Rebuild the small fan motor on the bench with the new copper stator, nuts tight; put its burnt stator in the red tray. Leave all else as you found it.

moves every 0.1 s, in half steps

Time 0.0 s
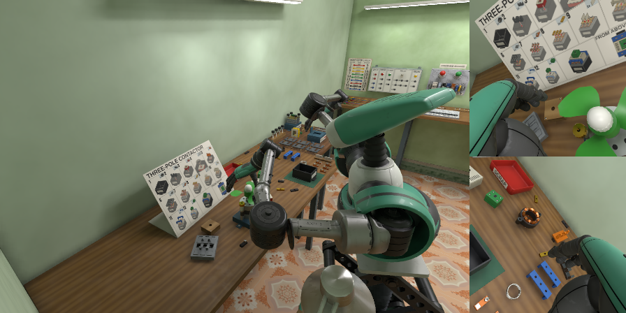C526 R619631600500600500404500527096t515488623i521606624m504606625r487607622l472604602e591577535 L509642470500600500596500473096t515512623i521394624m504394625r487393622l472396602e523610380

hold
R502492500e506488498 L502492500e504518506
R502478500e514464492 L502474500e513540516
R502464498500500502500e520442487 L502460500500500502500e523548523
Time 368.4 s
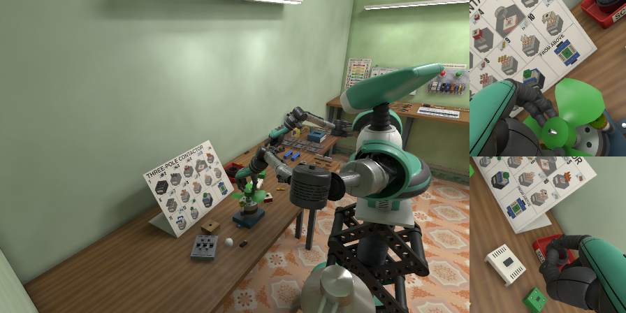C526 R553640552492600498400492501000t533579594i529610621m505540564r490537559l478537554e649627591 L514653483503600496579495439034t514479625i525429625m507431625r490457556l478458551e549586388

R478514391497468522500 L500480498t500501500i500498500m500497500e504488498
R478514385495464524500 L500448496t500502500i500497500m500497500e510480492
R480516385495464524500 L487440472500500502500t500506500i500494500m500493500r500502504l500502503e519490475
R480516385495464524500 L464464433502502502500t500505500i499496500l500501503e534520445
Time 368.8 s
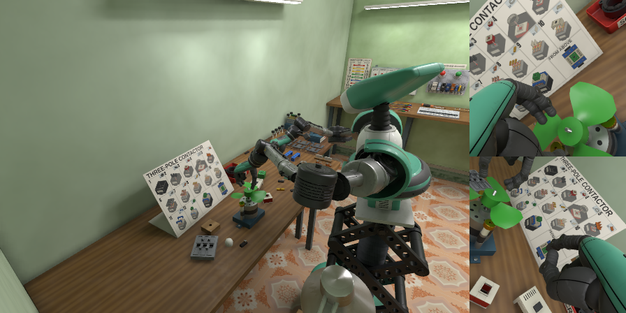C526 R548643528477597491406476477000t533578594i529610621m505540564r490537559l478537554e644634587 L512644480502600496579496439043t514482625i525424625m507425625r490458558l478459552e551584386

R476514385495466524500 L445492402504502502500t501503500r500502507l501502506e547538426
R476516387495466524500 L438516388504502502500l500500503
R481514401495470520500 L442538396502504502500l500500503
R485510424495476516500 L449564410502504502500r500500502l500500502
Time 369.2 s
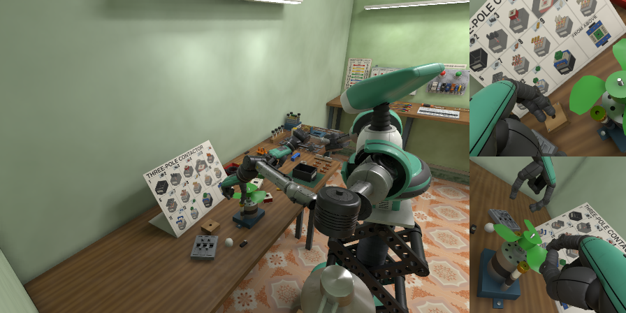C526 R543645506466592482418461458000t533578594i529610621m505540564r490537559l478537554e637642580 L500649458501600499578498437046t515484625i524423625m507423625r490459563l478460557e561593372

R490506452496484512500 L457586425502502502500r500500502
R495504480 L464598437r500500502
L472596451500500502500l501500501
L483582469r500500501
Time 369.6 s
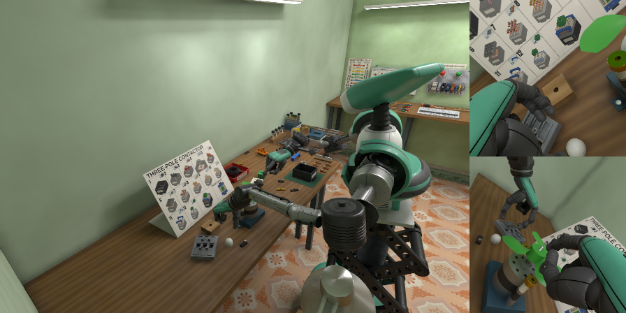C526 R542646501463591479422458454000t533578594i529610621m505540564r490537559l478537554e635644577 L493668446501600500577499437046t515484625i524423625m507423625r490459565l479460559e565599368

L491554484l500501501
L498524496l500501501
hold
hold
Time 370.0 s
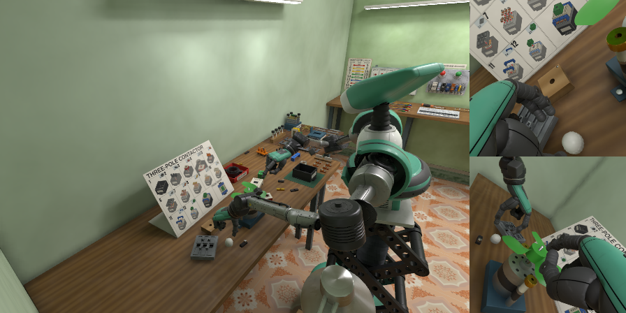C526 R542646501463590479422457454000t533578594i529610621m505540564r490537559l478537554e636644577 L493673445500600500577500437046t515484625i524423625m507423625r490459566l479461560e564600368

hold
L502522498502502502500t500497500i500501500m500501500
L502546496t500492499i500503500m500504499r500500499l500500499
L502556496t500498500i500501500m500501500r500501500l501500500
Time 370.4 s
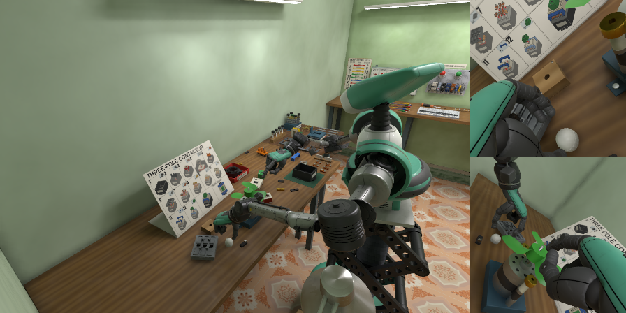C526 R542646501463590479422457454000t533578594i529610621m505540564r490537559l478537554e636644577 L493679444500600501577501436040t515480624i524425625m507425625r490460565l479461559e564601369

L500548500t500492499i499504500m500504499r500500499l500500499
L502540502t500502500i500501500m500500501r500500501l500500501
L502530500t500502500e494510506
L502516500m500499500
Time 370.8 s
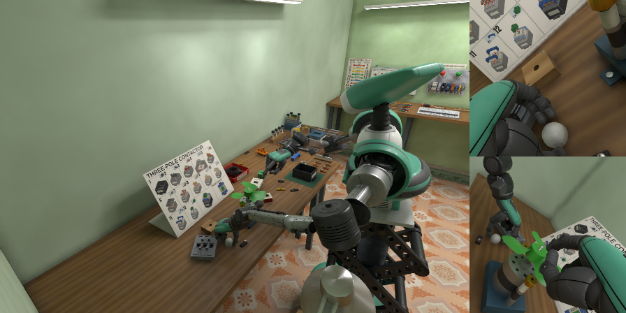C526 R542646501463590479422457454000t533578594i529610621m505540564r490537559l478537554e636644577 L493687444500600500577500436039t515480624i524426625m507426626r490460566l478461560e561602371

hold
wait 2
Lt500495500i500505500m500505500
hold
Lt500495500i500505500
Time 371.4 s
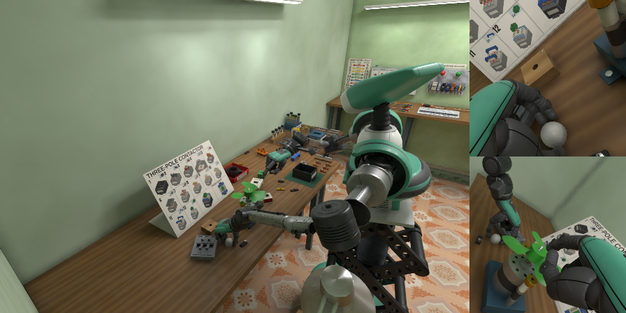C526 R542646501463591479422457454000t533578594i529610621m505540564r490537559l478537554e636644577 L493687444500600501577501436035t515478624i524429625m507428625r490460566l478461560e561602371

Lt500496500i500505500m500505500
Lt500496500i500505500
Lt500496500i500505500m500505500
L500500500t500498500i500501500m499500500
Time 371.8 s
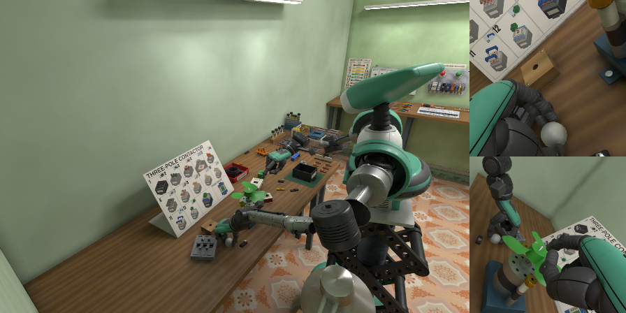C526 R542646501463591479422457454000t533578594i529610621m505540564r490537559l478537554e636644577 L493687444499600501577501436027t515475625i524434626m507433625r490460566l478461560e561602371

Lt500493498i499502499m500502499r500500498l501500498
Lt501490498i499503499m500503499r500500497l501500497
Lt501492498
Lt500491498i499505499m500505498r500500497l501500497
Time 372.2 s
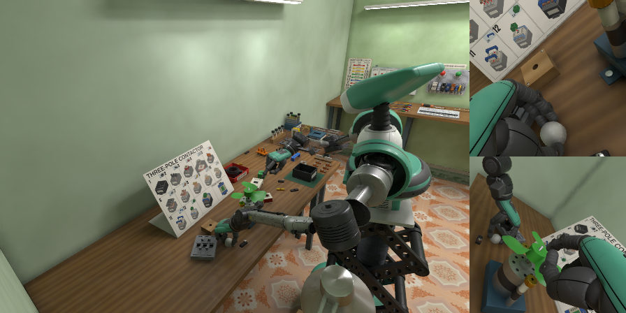C526 R542646501463591479422457454000t533578594i529610621m505540564r490537559l478537554e636644577 L493687444499600501577501436025t515473624i524434625m506433625r490460564l479461557e561602371

Lr500500497
Lr500500497l501500497
Lr500500497
Lr500500497l500500498
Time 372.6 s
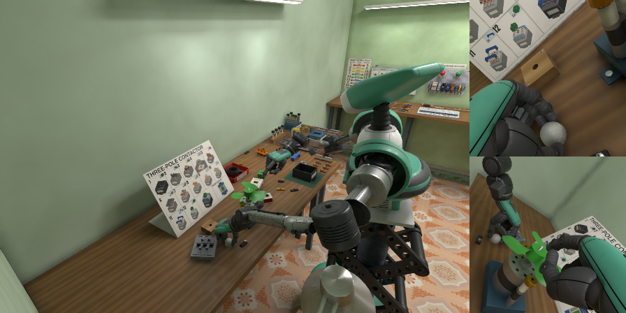C526 R542646501463591479422457454000t533578594i529610621m505540564r490537559l478537554e636644577 L493687444500600501577501436025t515473624i523434625m507433625r491460560l480461554e561602371

L500482500
L500450500r499499498l500499498
L502416504500492500500
L508392512500478500500
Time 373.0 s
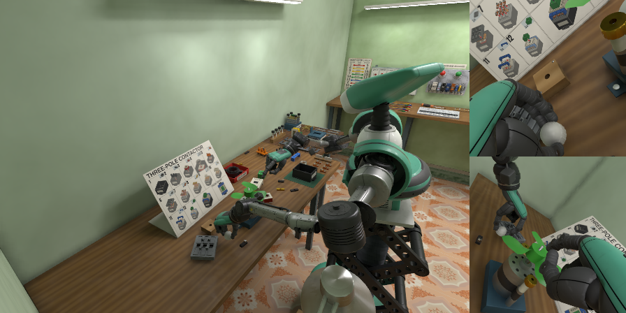C526 R542646501463591479422457454000t533578594i529610621m505540564r490537559l478537554e636644577 L493676445499600501579501439025t515473624i523434625m507433625r490459558l479460552e564601369

L517388523500456498500r500499499l500499499
L521396537500432498500
L526406547500416498500
L528414553498406500500r500499499l500499499e434456564
